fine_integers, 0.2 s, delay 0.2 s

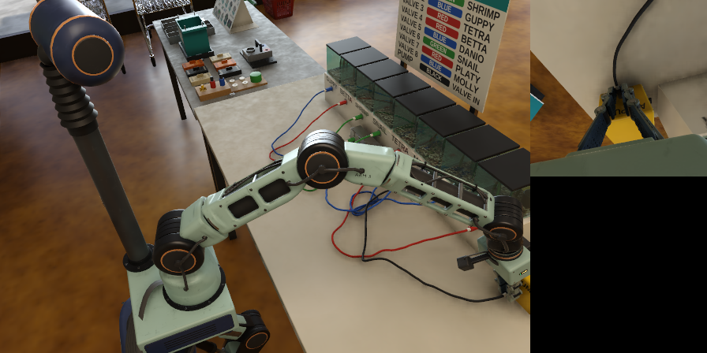R 695 -274 47, 32 -1 -95, 2 100 0, 14. Base. Camera 54 -683 929, 20 75 -63, 94 -34 -10
69531,-27449,4709,309,28134,-100,1352,0,0,0

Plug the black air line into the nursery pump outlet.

70389,-27486,4697,324,28096,-109,0,25,18,1
